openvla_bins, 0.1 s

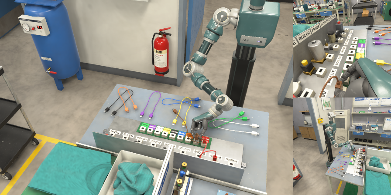R 264 201 1440, -17 98 4, -94 -18 30, 4, tips 16 34 124, 16 61 125, 7 45 63, -10 43 56, -22 42 51. Base. Camera 2003, -5 -73 -68

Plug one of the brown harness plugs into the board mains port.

128 128 128 128 128 128 0 128 128 128 128 128 128 128 128 128 128 128 128 128 128 128 128 128 128
